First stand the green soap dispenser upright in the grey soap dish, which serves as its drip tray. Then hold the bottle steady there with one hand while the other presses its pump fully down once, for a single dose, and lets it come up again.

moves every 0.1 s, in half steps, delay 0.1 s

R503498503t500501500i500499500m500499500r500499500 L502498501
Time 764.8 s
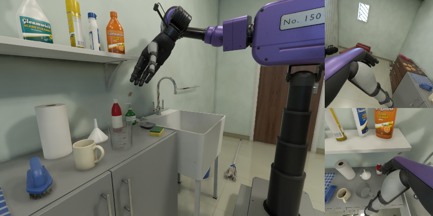C511 R473495440468583455443522580168t526481716i537682718m507683719r478684713l451681680e516404564 L604489322420559508520513597168t526518716i537318718m507317719r478316713l451319680e750542341

R503504497499498496500t500509501i500491501m500491500r500491500l500493504 L500500506498502501500
R509518481497494488500t500512501i500485501m500488500r500488500l500491505 L494502516496504501500
R519536462497490480500t500515501i500487500m500488500r500488500l501491505 L492508523494506502500
R528548443495488472500t500513500i500489500m500488500r500488500l501491504 L488510526494508502500
R533552429493484467500t500512500i500488500m500488500r500488500l501490504 L485512529494510502500
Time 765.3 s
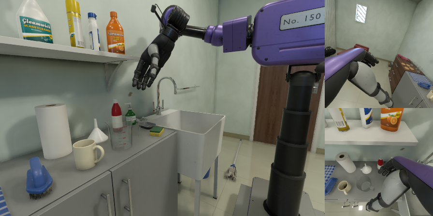C511 R478502431483586452443531576139t526500718i537664719m507667719r478668713l452667687e514400557 L602490326420559509524517596168t526518716i537318718m507317719r478316713l451319680e752543342

R536554424493482465500t500512500i500488500m500488500r500488500l500488504 L482514536492512502500
R534554425491482465500t500513500i500488500m500488500r500488500l499487502 L480516542490514503500
R534554423491482465500t500511500i500488500m500488500r500488500l499489500e474496410 L479518547488516503500e523500494
R531554422491480467500t500510500i500489500m500488500r500488500 L477520547488518503500e525496491
R531556420489478468500t500503500i500495500m500495500r500495500 L476520550488518503500e521498492
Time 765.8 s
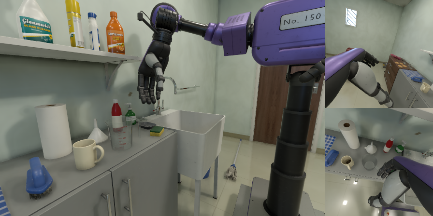C511 R489518409519584449447552567100t526518718i537643719m507647719r478647713l452645691e509396538 L596495337421560513536527589168t526518716i537318718m507317719r478316713l451319680e756544343

R531560422488480468500t500503500i500498500m500495500r500495500 L474520550489518505500
R532564425486482469500t500499500m500499500e478526398 L475520554489520505500
R534564431482484470500t500507500i500495500m500498500e481528404 L475520554488520503500
R539562434478486471500t500503500i500499500m500498500e486526407 L476522550488518503500
R545558443476494473500t500508500i500496500m500497500e488528416 L474522552489518505500
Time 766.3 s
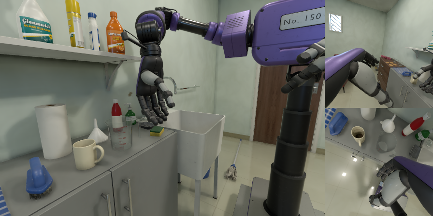C511 R500535387553567447457575551090t527524718i537639719m507642719r478642713l452645691e504401517 L589501351423560519549539578168t526518716i537318718m507317719r478316713l451319680e759544342

R548552454474502474500t500499500i500502500m500499500e487544441 L475520554491518504500
R552542470474512478500e485558481 L476518552490518503500
R555532488477522481500e487560512 L476520552488518503500
R551520512479530489500e493538537 L474518552488518503500
R544510534481534499500e501510551 L476520552488518503500
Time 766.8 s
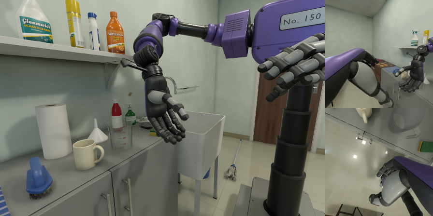C511 R514545378556542429480591537091t527524718i537641719m507641719r478642713l452645691e501413520 L581508365425561524560549563168t526518716i537318718m507317719r478316713l451319680e759543340

R530500550487532507500e506490548 L480516549489518505500
R512496561495526512500e509478535 L482516542490514503500
R497492561500520515500e510468516 L482512536492512502500
R490494556502514516500e508470508 L484512533494510502500
R484494550504510515500e506472492 L487510528496510501500
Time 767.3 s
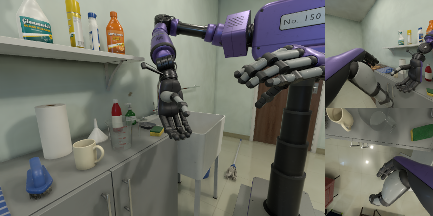C511 R515545391533539414477592533091t527523718i537641719m507641719r478642713l452645691e506404537 L576512376427562528567556549168t526518716i537318718m507317719r478316713l451319680e756540337

R482494548506510515500 L489508528496508501500
R482494548506510515500e506466482 L490508523494508502500
R478492557506510517500e505490511 L487510528492510502500
R471488570506510521500e507514542 L483510538492512502500
R463486578506510523500e511520549 L480512542490512503500
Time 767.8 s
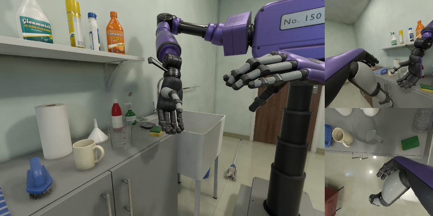C511 R508543405518547413465585539091t527523718i537641719m507641719r478642713l452645691e510403550 L572515384429563531570559539168t526519716i537318718m507317719r478316713l451319680e753538334

R458484577507510525500e512492524 L482514540490512503500
R457482573509510525500e511464493 L481516536490512501500
R455480574510510524500e509464496 L481514538492514500500
R451478581513510526500e510470499 L478514543490516503500
R449478590513510528500e510470497 L476516550488516503500
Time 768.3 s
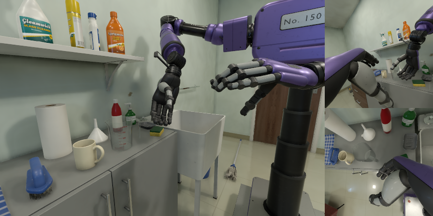C511 R495539425499556417449572548091t527523718i537641719m507641719r478642713l452645691e517397562 L566520395432565534573564523168t526519716i537318718m507317719r478316713l451319680e745533329

R448478592516510529500e508470492 L476518552488516501500
R447474590518510530500e506472490 L476516550488516501500
R450474592522512527500e503472481 L475520548488516501500
R448476594521512525500e500474477 L474518550488518503500
R453478595521512524500e499476473 L474518552488518503500
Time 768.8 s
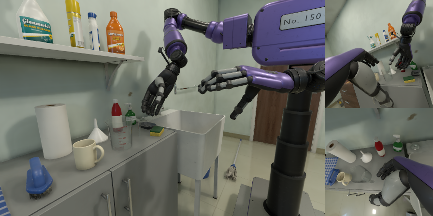C511 R480534450478565428438548562091t527523718i537641719m507641719r478642713l452645691e524384563 L559526409437569536574567503168t526519716i537318718m507317719r478316713l451319680e733525324

R453478595523512523500e496482470 L474518550488516503500
R455480597525514523500e491488467 L474518552488516501500
R457482598524516521500e486494469 L474518550488516501500
R457484598522518519500e483500467 L474516552488516501500
R460490599521520517500e477512467 L474518552488516501500
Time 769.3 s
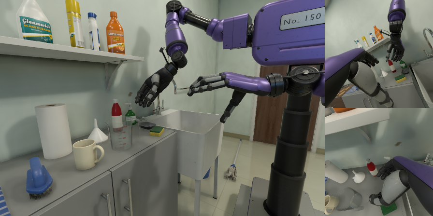C511 R467529477457572445440522577091t527523718i537641719m507641719r478642713l452645691e527374559 L551532423441572537571568482168t526519716i537318718m507317719r478316713l451319680e718513321

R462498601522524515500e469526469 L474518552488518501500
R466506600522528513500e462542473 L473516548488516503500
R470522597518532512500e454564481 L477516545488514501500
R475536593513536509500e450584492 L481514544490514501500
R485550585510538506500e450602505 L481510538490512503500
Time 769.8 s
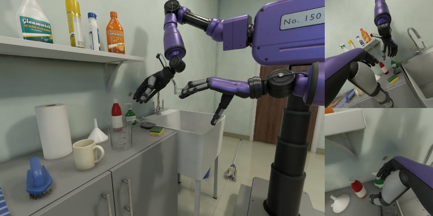C511 R457533504440574471460503592091t527523718i537641719m507641719r478642713l452645691e522381556 L545538436446575538566566464168t526519716i537318718m507317719r478316713l451319680e701499321

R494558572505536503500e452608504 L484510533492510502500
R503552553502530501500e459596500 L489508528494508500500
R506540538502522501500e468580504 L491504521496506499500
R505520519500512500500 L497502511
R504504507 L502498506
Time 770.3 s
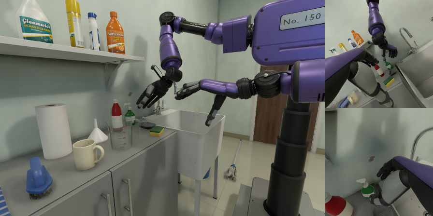C511 R457545517434574489483500599091t527523718i537641719m507641719r478642713l452645691e515396557 L541540441448577537563564456168t526519716i537318718m507317719r478316713l451319680e692492323

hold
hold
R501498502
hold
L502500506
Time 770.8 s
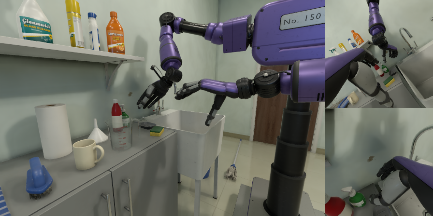C511 R457545517434574489483500599091t527523718i537641719m507641719r478642713l452645691e515397557 L541540442448577537563564456168t526519716i537318718m507317719r478316713l451319680e692492323

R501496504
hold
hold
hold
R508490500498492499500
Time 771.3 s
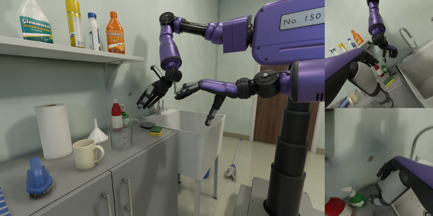C511 R457545518434574489483500599091t527523718i537641719m507641719r478642713l452645691e515396557 L541540442448577537563564456168t526519716i537318718m507317719r478316713l451319680e692492324

R518482499493484498500
R529470499489478497500
R534464497486474495500
R536460497486472493500
R535464499488472493500 L503500503498500501500
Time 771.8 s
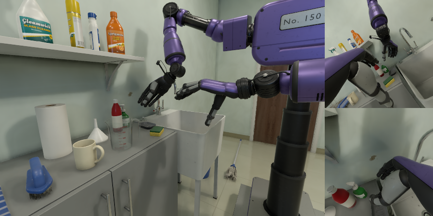C511 R464538514441573465462513591091t527523718i537641719m507641719r478642713l452645691e525376557 L541540442448577538563564456168t526519716i537318718m507317719r478316713l451319680e692491324

R526474504492482494500e532460510
R512484505497494497500e514492515
R503490503499498498500e505508517
R501492502502496499500e501514518
R505492503500496500500e499516521 L502498501
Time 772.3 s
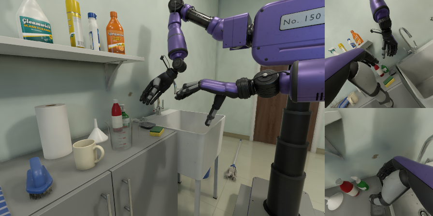C511 R468534513448573455453519586092t527523718i537641719m507641719r478642713l452645691e533369563 L541540442448577537563564456168t526519716i537318718m507317719r478316713l451319680e692491324

R509492504498496501500e503518528
R506490507498496501500e512524546
R502488506498496501500e518532559
R501488504496494501500e521536565
R507492502496494499500e521544565
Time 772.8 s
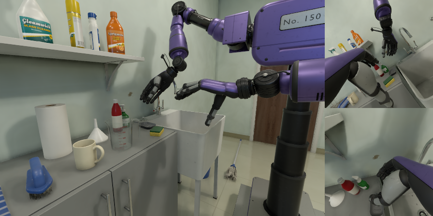C511 R469531514451572451449521583092t527523718i537641719m507641719r478642713l452645691e543372580 L542540442448577537563564456168t526519716i537318718m507317719r478316713l451319680e692491323

R509496496496494499500e516552560
R508494492498492501500e512554555
R507492494498492499500e518550553
R506488498494492500500e524544554
R507486502494492500500e525542549
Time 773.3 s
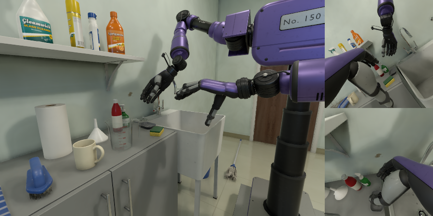C511 R471530511456571445443525578092t527523718i537641719m507641719r478642713l452645691e554381597 L541540442448577537563564456168t526519716i537318718m507317719r478316713l451319680e692491323

R509486502493490498500e524532537
R508488498493490498500e514520521
R508486498495490497500e510516516
R509476496491482498500e529510525
R513464495486474495500e544500526
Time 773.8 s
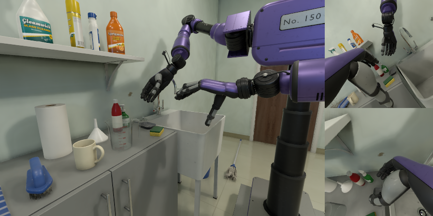C511 R474526509465567435435532569092t527523718i537641719m507641719r478642713l452645691e569384609 L541540442448577537563564456168t526519716i537318718m507317719r478316713l451319680e692491323

R515458496484470494500e547492521
R514456492484470496500e532488510
R513464493487474497500e510490499
R509470494491480496500e494490491
R506482500495490497500e478492485
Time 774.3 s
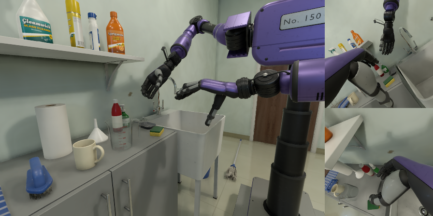C511 R479516504487558420421544544092t527523718i537641719m507641719r478642713l452645691e585382615 L541540442448577537563564456168t526519716i537318718m507317719r478316713l451319680e692491323

Re467496486
hold
hold
hold
hold
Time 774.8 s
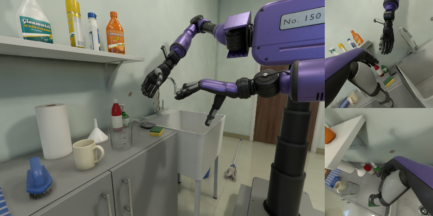C511 R479515505488558419421544543092t527523718i537641719m507641719r478642713l452645691e585381615 L542540442448577537563564456168t526519716i537318718m507317719r478316713l451319680e692491324

R502500501500498500500
R506502498499498498500
R510504497499498496500
R515504496501496496500
R519504493501496496500e459492478
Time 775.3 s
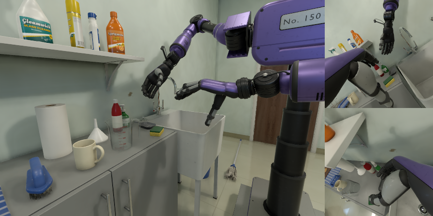C511 R481516503491558419421546541092t527523718i537641719m507641719r478642713l452645691e584380613 L541540442448577537563564456168t526519716i537318718m507317719r478316713l451319680e692491324

R520506491500496494500e457494478
R522508490498494492500
R524506490498492492500
R527506485498492492500e450484468
R528504482498492492500e450486468
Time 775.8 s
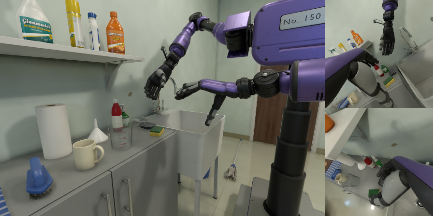C511 R488518499500557418423552536092t527523718i537641719m507641719r478642713l452645691e581376610 L541540442448577537563564456168t526519716i537318718m507317719r478316713l451319680e692491324

R530504482497492490500e447484464
R528502480496492491500
R529502478496492493500
R527498476494492493500
R524496475494492493500
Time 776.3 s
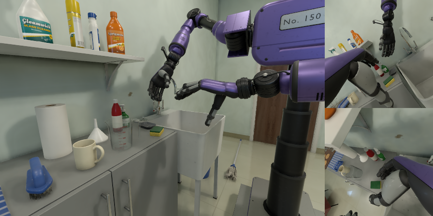C511 R496518492510553416425559529092t527523718i537641719m507641719r478642713l452645691e575371604 L542540442448577537563564456168t526519716i537318718m507317719r478316713l451319680e692491324

R523496475492492494500e440482452
R520494472492494494500e441482449
R516492473491496496500e442486451
R509492473491496498500e443492455
R504492476492498500500e446498460
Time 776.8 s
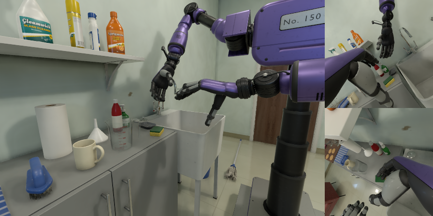C511 R500516484516546413426565520092t527523718i537641719m507641719r478642713l452645691e566364594 L542540442448577537563564456168t526519716i537318718m507317719r478316713l451319680e692491324

R498492478492500502500e448500460
R494492483492502502500e451502463
R488492485493504504500e452506467
R482494488493506506500e454508467
R478498493496508507500e453508463
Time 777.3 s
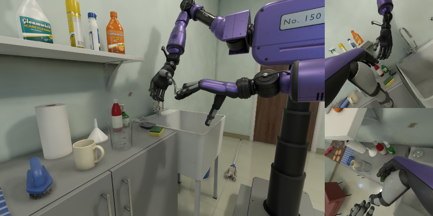C511 R498514478514541410424563517092t527523718i537641719m507641719r478642713l452645691e558361584 L542540442448577537563564456168t526519716i537318718m507317719r478316713l451319680e692491324

R472500497498510509500e452506459
R469502502500510508500e451506457
R469506506501510510500e450506453
R468508512503512512500e449506449
R467512517505514511500e452506451
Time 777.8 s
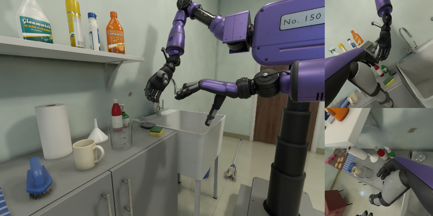C511 R488516477502542409421556524092t527523718i537641719m507641719r478642713l452645691e550361575 L542540442448577537563564456168t526519716i537318718m507317719r478316713l451319680e692491324

R466514519507514511500e452506451
R467518525509512510500e454508450
R468518529511512510500e456508451
R471520532513512509500e459508453
R476518533513512509500e459510455
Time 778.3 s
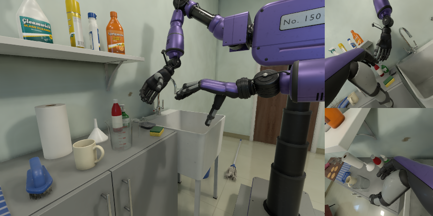C511 R478522484488550414419545538092t527523718i537641719m507641719r478642713l452645691e542361567 L541540442448577537563564456168t526519716i537318718m507317719r478316713l451319680e692491324

R478518535513512509500e461512454
R479520537512512507500e462512456
R482520536514510505500e467512459
R486518535514510505500e468512463
R488516534512510505500e470512464
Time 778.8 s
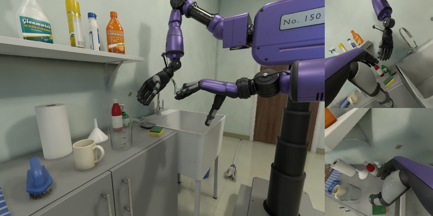C511 R472528494476559423420534550092t527523718i537641719m507641719r478642713l452645691e537363561 L542540442448577537563564456168t526519716i537318718m507317719r478316713l451319680e692491324

R492514531512508505500e472512466
R493512527511506503500e475510469
R494508524509504502500
R497506521507504502500
R498504517505504503500
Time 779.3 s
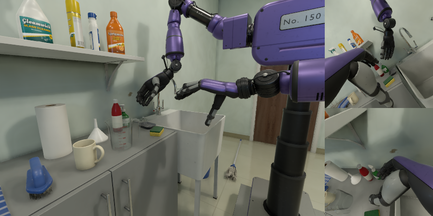C511 R469532501471565430422526557092t527523718i537641719m507641719r478642713l452645691e534364557 L542540442448577537563564456168t526519716i537318718m507317719r478316713l451319680e692491323

R499504513
hold
R501498504500500500500
R501496504
hold
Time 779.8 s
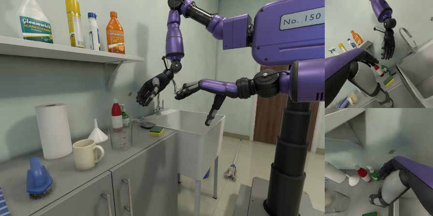C511 R469533502469566431423525558092t527523718i537641719m507641719r478642713l452645691e533364556 L542540442448577537563564456168t526519716i537318718m507317719r478316713l451319680e692491324

R501498504
hold
hold
R503498505
hold
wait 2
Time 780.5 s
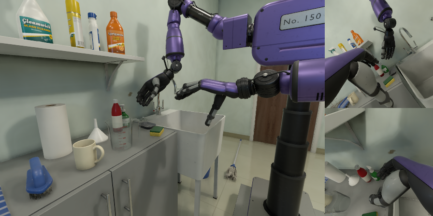C511 R469533502469566431423525559092t527523718i537641719m507641719r478642713l452645691e533364556 L542540442448577537563564456168t526519716i537318718m507317719r478316713l451319680e692491324

R495500503504504501500t500503500i500497500m500497500r500497500l500496500
R486504502509510502500t500512500i500488500m500488500r500488500l500488500e474508455
R481510499513514503500i500488500m500488500r500488500l500489500
R475514498516516506500t500504500i500498500m500499500r500495500l500496500
R469518500519520508500t501515498i500493499m500497499r500497500l500498500
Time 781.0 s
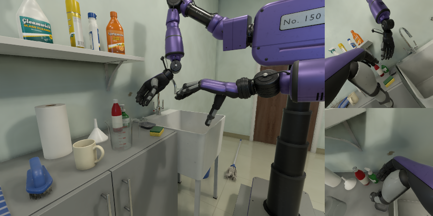C511 R464535502461571442429517568071t527534718i537630720m507631719r478631713l452634691e528365546 L542540442448577537563564456168t526519716i537318718m507317719r478316713l451319680e692491324

R465520499520522507500t499500500i500498500m500499500
R464522497520524507500t500510498i500491499m500494499
R464524495520524507500t499495501i500501501m500498501
R462524496522522507500i500502500m500499500
R459526494520522505500
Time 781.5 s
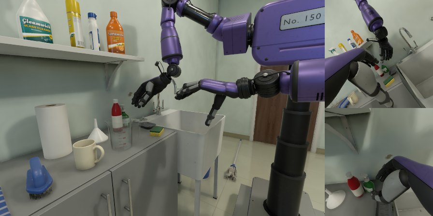C511 R452542503446578470447496585063t526538718i537627720m507628719r478629713l452633691e516375523 L542540442448577537563564456168t526519716i537318718m507317719r478316713l451319680e692492324

R452536490518520506500e456576450
R448548491516516504500e451600496
R447556495507508502500e458598507
R451558496499500502500
R464546495
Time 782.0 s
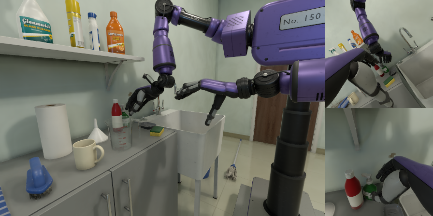C511 R438556502440579489461482590065t526536718i537628719m507628719r478629713l452633691e506395517 L541540442448577537563564456168t526519716i537318718m507317719r478316713l451319680e692492324

R474532494
R479524499
R482520501
R485518500
R489514499
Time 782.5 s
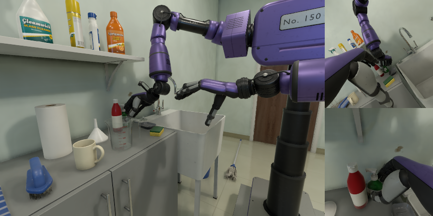C511 R432564500440579487459484590065t526536718i537628719m507628719r478629713l452633691e503403516 L541540442448577537563564456168t526519716i537318718m507317719r478316713l451319680e692492324

R492506502
hold
hold
hold
R502496501
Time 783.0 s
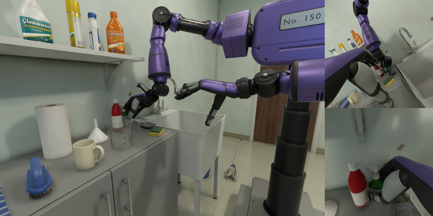C511 R431565500440579486459484590065t526536718i537628719m507628719r478629713l452633691e503404516 L542540442448577537563564456168t526519716i537318718m507317719r478316713l451319680e692491324

hold
R501496502
R500496500
hold
hold
R501496504
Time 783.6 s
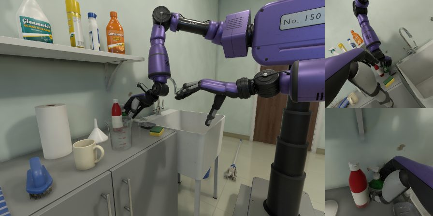C511 R431565500440579487459484590065t526536718i537628719m507628719r478629713l452633691e503404516 L542540442448577537563564456168t526519716i537318718m507317719r478316713l451319680e692491324

hold
Rt500506500i500496500m500496500r500495500l500495500
hold
Rt500505500i500496500m500496500r500495500l500495500
Rt500504500i500496500m500496500r500495500l500495500
Rt500504500i500496500m500496500r500495500l500495500
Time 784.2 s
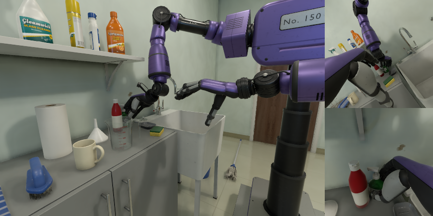C511 R431565500440579486459484590056t526542718i537624719m507624719r478624713l452627691e503404516 L542540442448577537563564456168t526519716i537318718m507317719r478316713l451319680e692491324

Rt500499499i500496500m500496500r500495500l500495500
Rt500498499i500496500m500496500r500495500l500495500
Rt500498500i500496500m500496500r500495500l500495500
Rt500499500i500501500m500496500r500495500l500495500
Rm500496500r500495500l500495500
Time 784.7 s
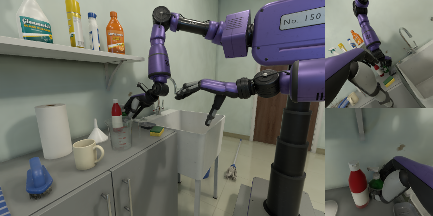C511 R431565500440579486459484590049t526542717i536617719m507616719r478614713l452618691e503404516 L542540442448577537563564456168t526519716i537318718m507317719r478316713l451319680e692491324

Rt500499500m500496500r500495500l500495500
Rm500501500r500495500l500495500
Rt501506500i500497500m500500499r500502500l500502500
Rt501512498i500494499m500498499
Rt501516497i500492498m500496499
